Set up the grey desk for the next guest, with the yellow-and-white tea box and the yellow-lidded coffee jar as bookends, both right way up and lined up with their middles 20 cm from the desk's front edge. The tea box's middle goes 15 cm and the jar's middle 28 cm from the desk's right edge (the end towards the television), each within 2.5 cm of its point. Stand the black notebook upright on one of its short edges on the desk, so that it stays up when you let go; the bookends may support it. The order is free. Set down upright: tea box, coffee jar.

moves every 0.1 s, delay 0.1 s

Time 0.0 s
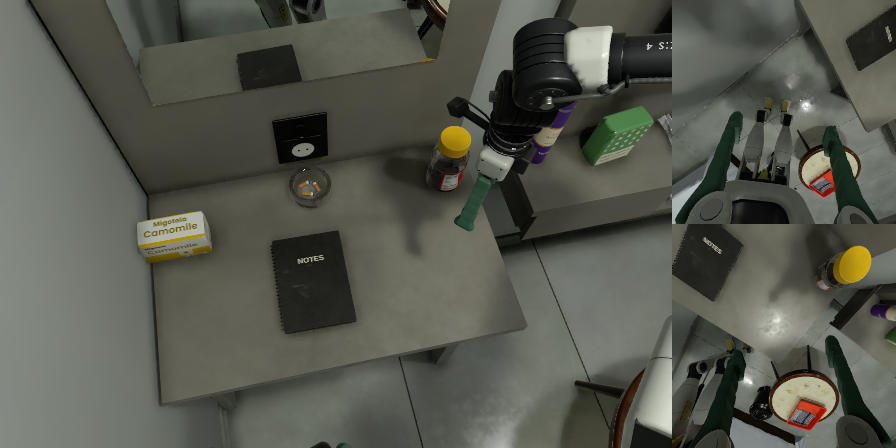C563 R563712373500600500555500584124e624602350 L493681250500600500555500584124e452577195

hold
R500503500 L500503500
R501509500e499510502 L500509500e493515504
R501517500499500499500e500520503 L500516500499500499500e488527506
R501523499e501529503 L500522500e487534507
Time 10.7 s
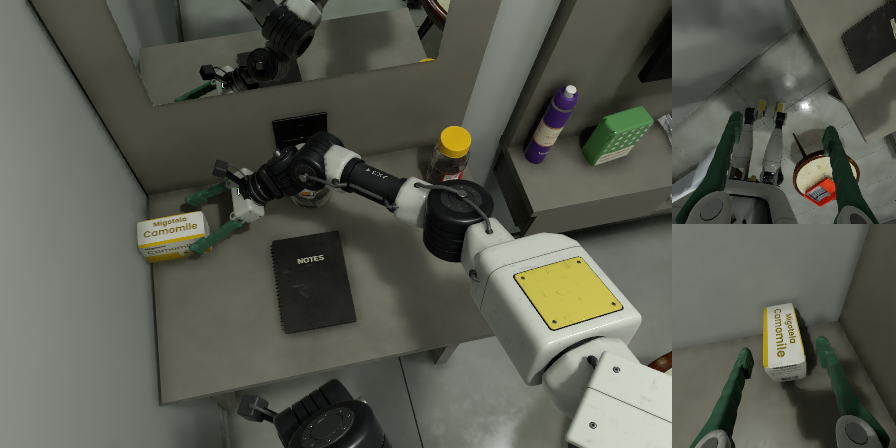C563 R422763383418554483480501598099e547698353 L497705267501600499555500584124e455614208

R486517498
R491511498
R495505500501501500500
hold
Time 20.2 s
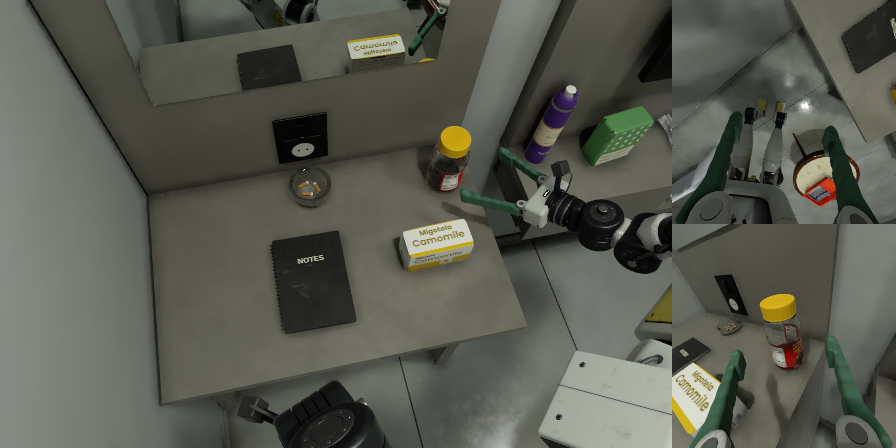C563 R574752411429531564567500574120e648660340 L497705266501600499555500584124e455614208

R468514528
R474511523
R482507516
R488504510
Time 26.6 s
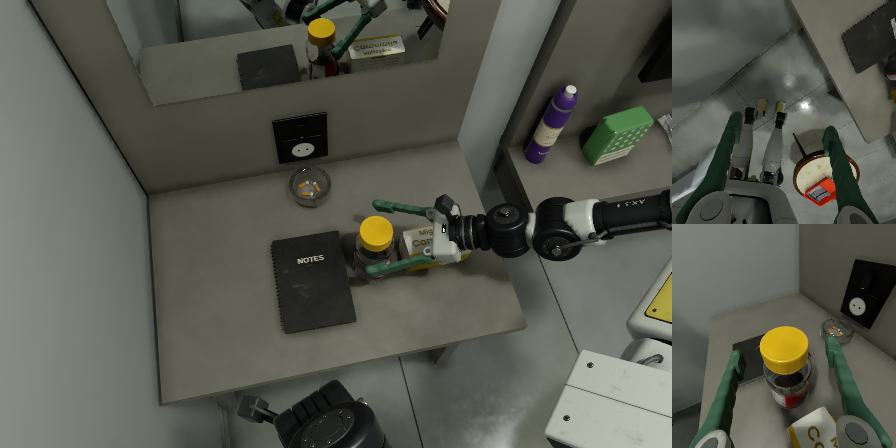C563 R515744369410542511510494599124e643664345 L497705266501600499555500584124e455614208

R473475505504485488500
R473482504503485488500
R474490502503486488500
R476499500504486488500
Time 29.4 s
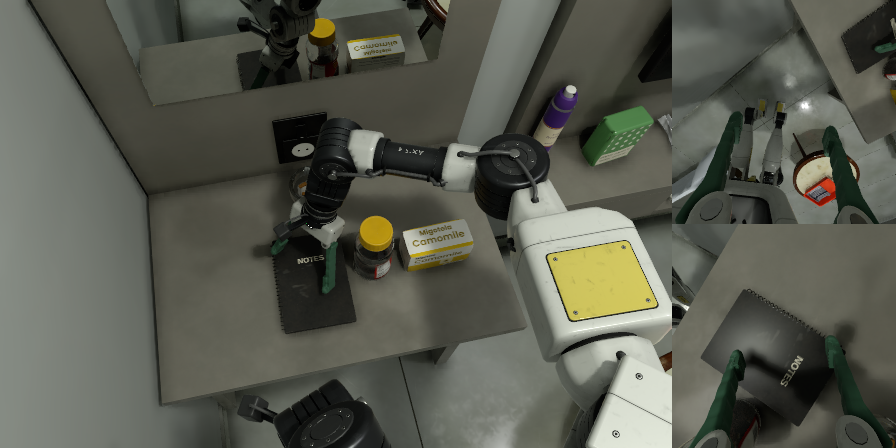C563 R481773363476592469422501562124e565681363 L497705267501600499555500584124e455613208

R500505501
hold
hold
R490504498500504499500
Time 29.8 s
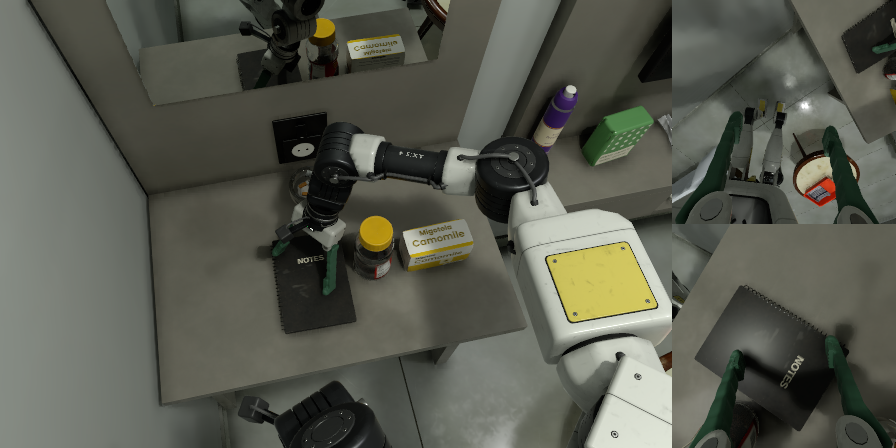C563 R481775363475592470422500563124e565682363 L497705266501600499555500584124e455613208

R478504495500508499500
R468504490499511500500
R463505486499513500500
R463505482500514500500
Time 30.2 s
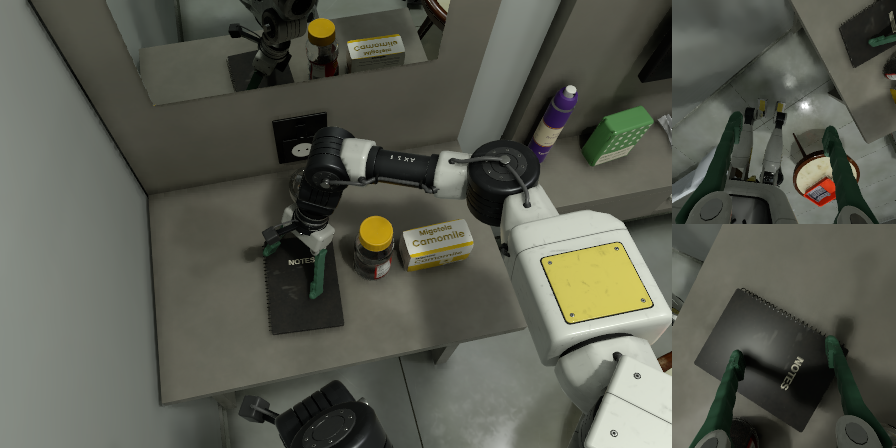C563 R473775361473592472429500571124e561684361 L497705266501600499555500584124e455613208

R464505477500514500500
R468505472499514500500e484507494
R474505468499514500500
R481505463499513500500
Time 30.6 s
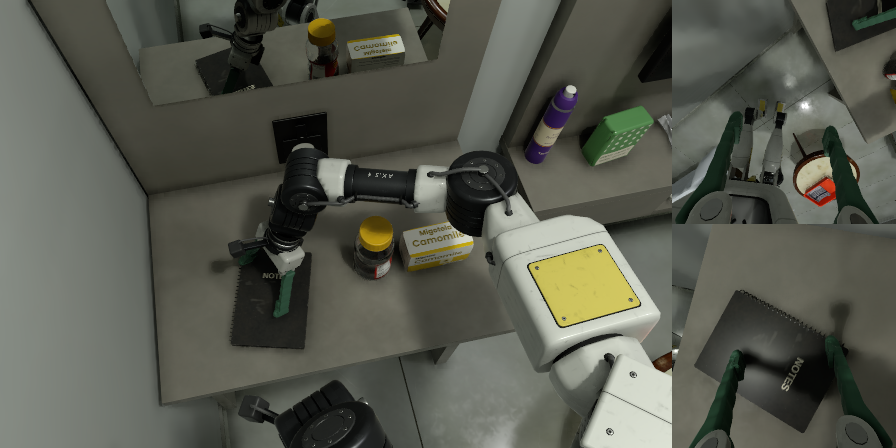C563 R459775353468592479445500584124e553686359 L497705266501600499555500584124e455614208

R488505460499513500500
R496505458499514500500
R502505458499514500500
R506505460499514500500
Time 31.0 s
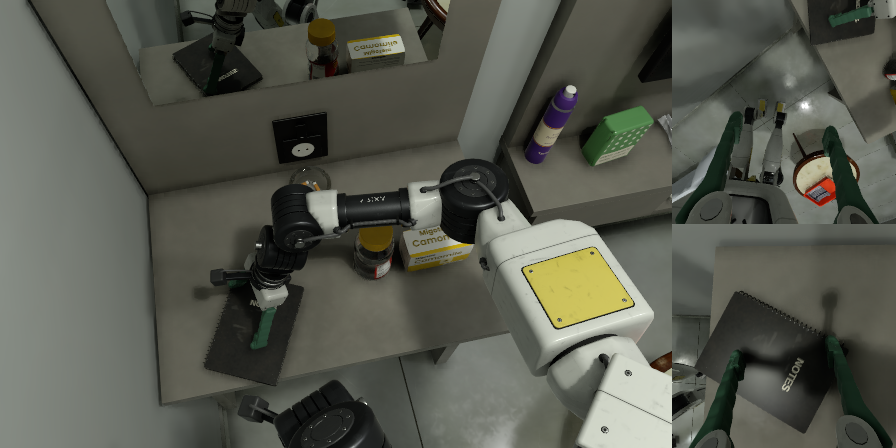C563 R453775337464592486463500593124e552690357 L497705266501600499555500584124e455614208

R507505464499512500500
R507505473499509499500
R506504482499506499500
R504504490
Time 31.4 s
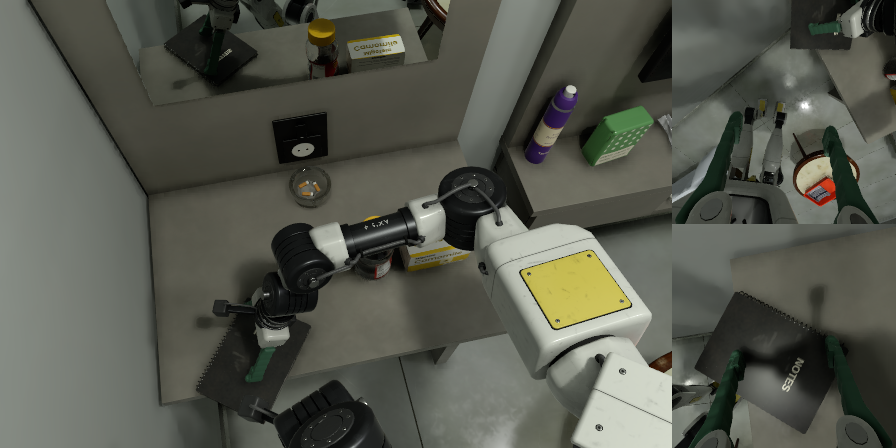C563 R455775323461592492480500598124e552694356 L497705266501600499555500584124e455614208

hold
hold
R502499498497502501490e505498502
R502493497494505503490
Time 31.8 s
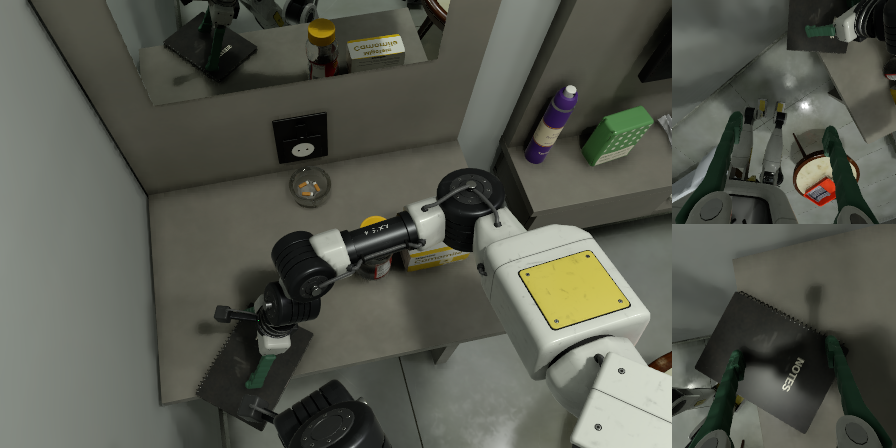C563 R456775321461592493483500599124e552694356 L497705266501600499555500584124e455614208

R501486497490508506460
R502482496488509508460
R504482493487510509460
R505485490486511509460
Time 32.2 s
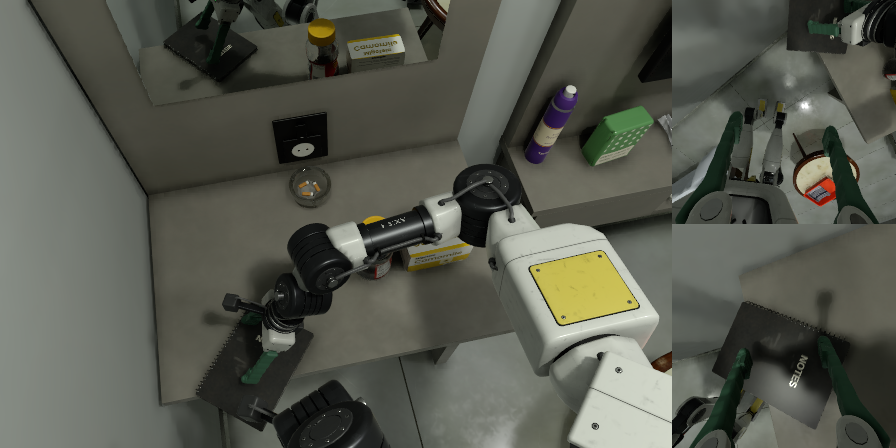C563 R456770320453587487493511599096e560695359 L497705267501600499555500584124e455613208

R505489488486511509473
R506491487487511509500
R507493486487511510500
R508494485486511510500
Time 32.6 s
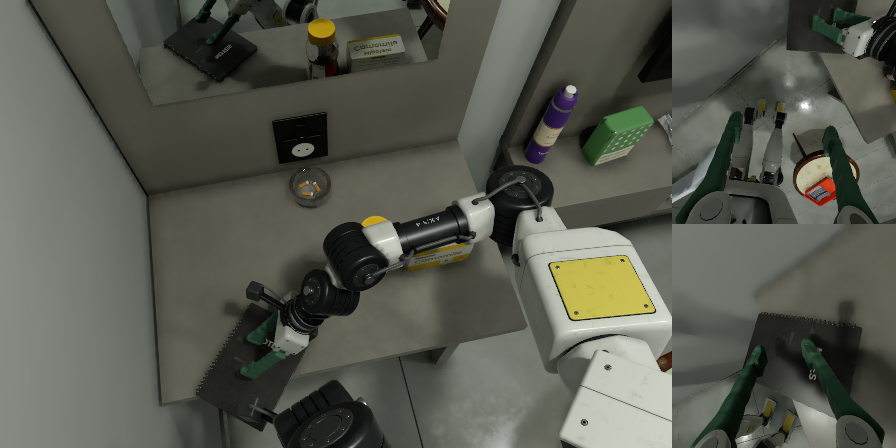C563 R459765315440577479506530595055e574699360 L497705267501600499555500584124e455613208

R508495484486510509500e533510498
R508496483487510509500e530510496
R508498481487511510500e530513494
R509498481487511510500
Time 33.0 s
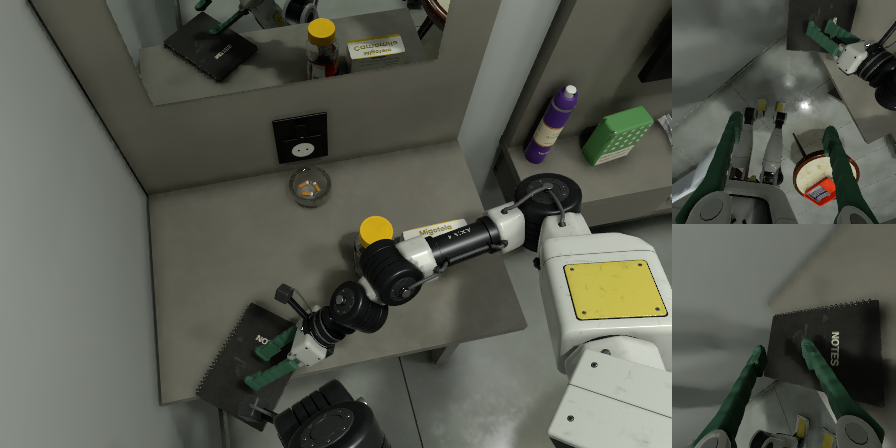C563 R462763308427564476516550585055e587704359 L497705267501600499555500584124e455613208

R510499481487511510500
R510500481486511510500
R510501481486511510500
R508501482487511510500
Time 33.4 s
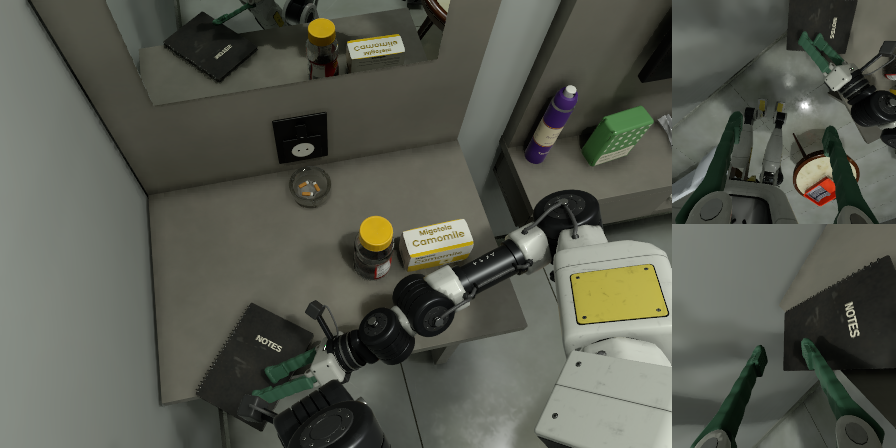C563 R466762300415549478521568570055e598711355 L497705267501600499555500584124e455613208

R507502481487511510500
R506503482487511510500
R504504483487511509500
R502505485487511509500
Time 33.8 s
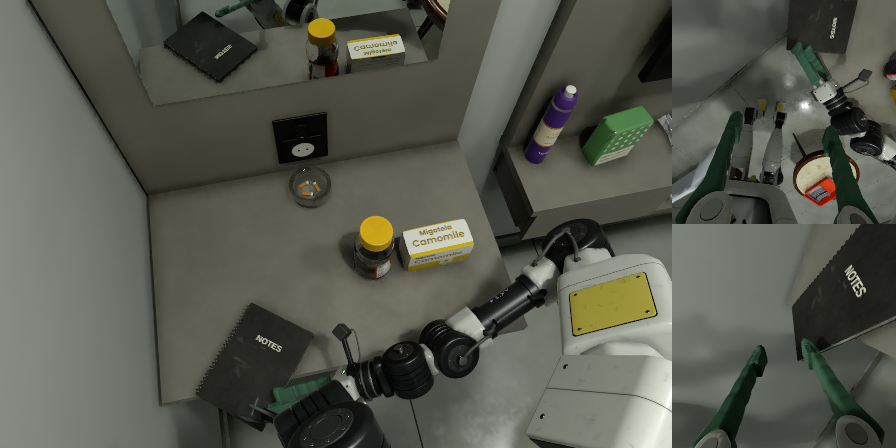C563 R469763292407533485521583552055e605723347 L497705267501600499555500584124e455613208

R500507486487512510500
R498509487487512510500e500537465
R495510488487511509500
R491511490487511509500
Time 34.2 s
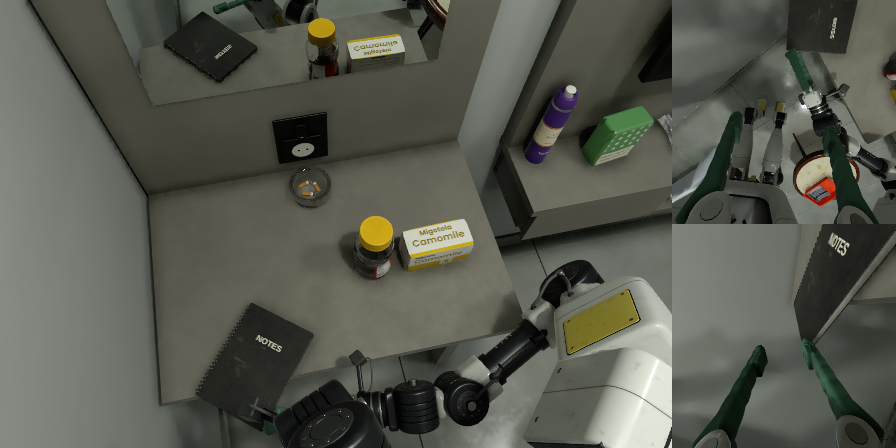C563 R470766286402518496516594531055e606738333 L497705266501600499555500584124e455613208

R487514493487512509500
R483517495488511509500
R480518498490510508500
R479518500491508506500
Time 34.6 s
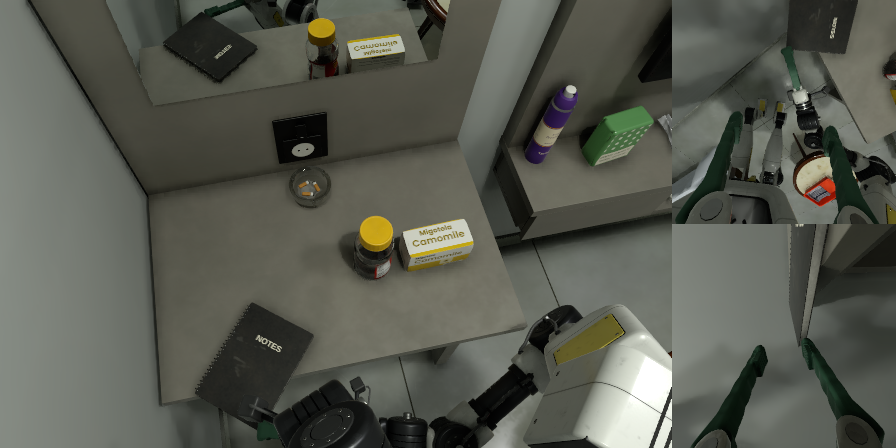C563 R464771283401505509506599511055e602752316 L497705266501600499555500584124e455613208

R482513502493506504500
R487509502496504502500
R493505501498502501500
R498502501
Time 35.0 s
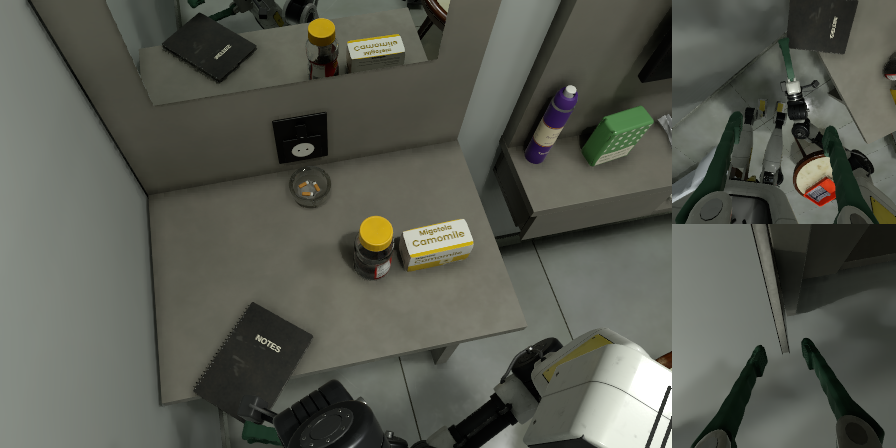C563 R457777283402499518500600501055e596758305 L497705266501600499555500584124e455613208

hold
hold
R497500508500500499487e496497509
R494500516
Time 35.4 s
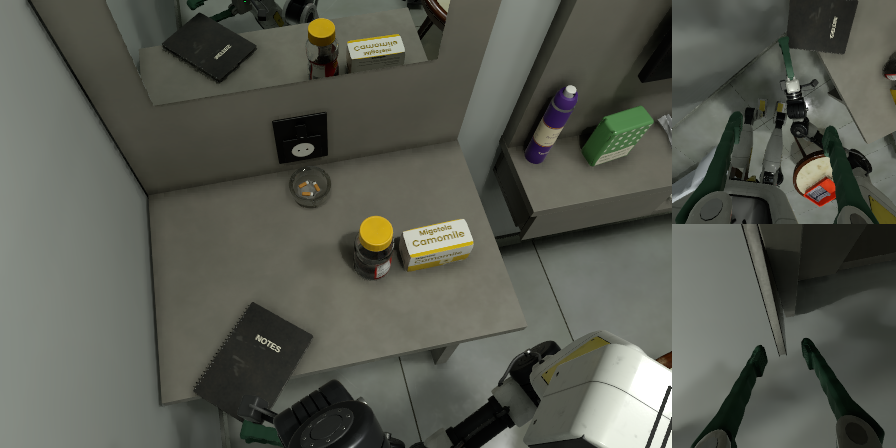C563 R456778284402499519499600500055e595759304 L497705267501600499555500584124e455613208

R491500522
R491500522
R493499519
R496500512
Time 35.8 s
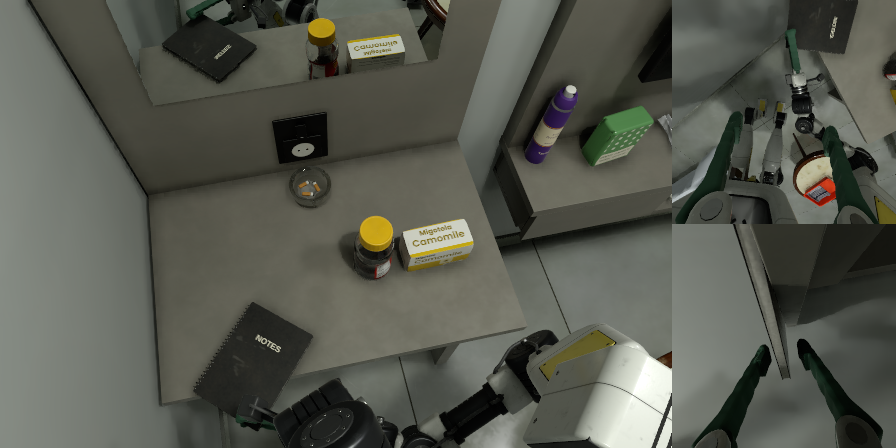C563 R453778292402500519500600500042e593757310 L497705267501600499555500584124e455613208

R498500506
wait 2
R500500500500500500460
R500500500500500500460
R500500500500500500460
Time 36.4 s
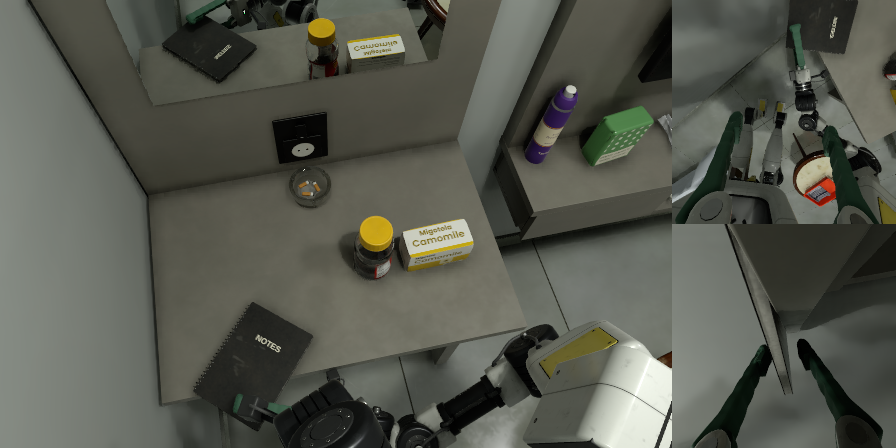C563 R452778295402500519500600500042e593756311 L497705267501600499555500584124e455613208

hold
R500500500500500500466
hold
hold
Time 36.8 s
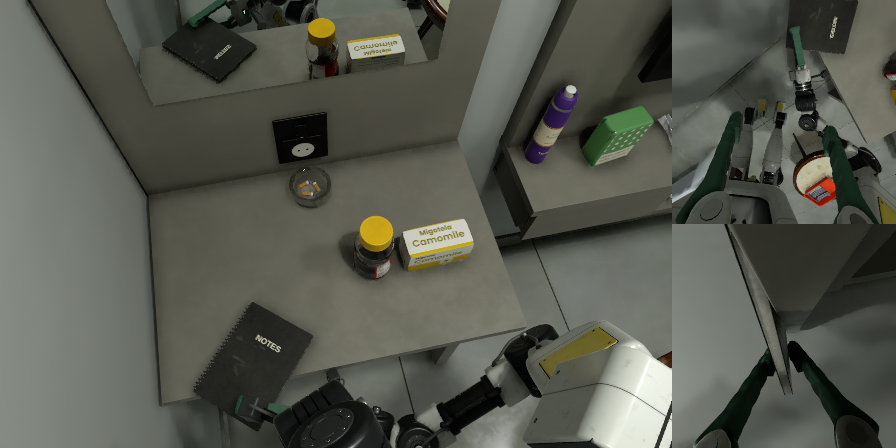C563 R452778295402500519500600500012e593756311 L497705267501600499555500584124e455613208

hold
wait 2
R502491501498501503500
R505480503495503507500
R514469504493505510500e509502492
